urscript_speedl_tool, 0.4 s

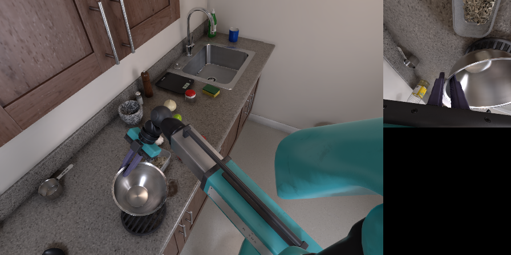R -266 710 424, -58 74 -34, 73 28 -63, 14. Camera 875, -1 74 67, 100 2 0

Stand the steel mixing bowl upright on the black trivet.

speedl(in_tool([0.038, 0.058, 0.092, -0.32, 0.23, 0.51]), a=5)
rq_move(255)
